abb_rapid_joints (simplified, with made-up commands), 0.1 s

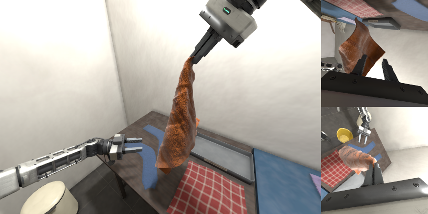R joints 109 20 -59 76 -77 93 -76, 475 -7 1364, 24 55 -80, 56 60 58, 3. L joints 25 60 -48 90 -19 46 72, 465 192 987, 37 -93 -9, 93 37 0, 44. Torso joints 483. Base. Head 12 28. Camera 129 19 1385, 86 18 -47, 21 -98 0
T_ROB_R: MoveAbsJ [109.4,20.4,-58.7,75.6,-77.0,93.5,-75.6], v10, fine, tool0;
T_ROB_R: g_MoveTo 2.7;
T_ROB_L: MoveAbsJ [25.3,60.3,-47.6,90.3,-18.7,46.2,71.5], v10, fine, tool0;
T_ROB_L: g_MoveTo 44.0;
Set_torso [483.4];
Set_base [0.0,0.0,0.0];
Set_head [12.1,28.1];

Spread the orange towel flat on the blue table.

T_ROB_R: MoveAbsJ [108.8,19.8,-57.8,73.4,-75.4,94.6,-80.7], v100, fine, tool0;
T_ROB_R: g_MoveTo 0.0;
Set_base [-0.3,0.0,0.0];
